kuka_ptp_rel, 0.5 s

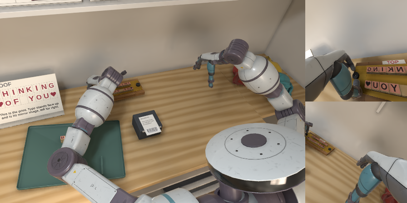R joints 107 55 -40 117 -116 101 -135, 720 -283 245, 0 0 -100, 100 0 0, 119, tips 21 -14 152, 30 130 154, 6 130 155. L joints 104 32 -59 84 29 -92 71, 952 217 28, 6 2 -100, -83 -55 -6, 19, tips 24 -31 133, 25 -86 135, 8 -54 93. Torso joints 277. Base. Camera -13 418 1018, 60 -35 -72, -39 -91 12

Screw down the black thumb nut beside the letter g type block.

R: PTP_REL {A1 -0.06, A2 0.04, A3 0.02, A4 -0.06, A5 0.01, A6 -0.09, A7 -0.07}
L: PTP_REL {A1 0.03, A2 -0.65, A3 -0.15, A4 -0.62, A5 -0.70, A6 -1.15, A7 1.13}
L: GRIP(3.6)
L: SET_thumb({thumb_x -0.1, thumb_y -10.9, thumb_z -0.1})
L: SET_index({index_x 0.3, index_y 11.1, index_z -0.2})
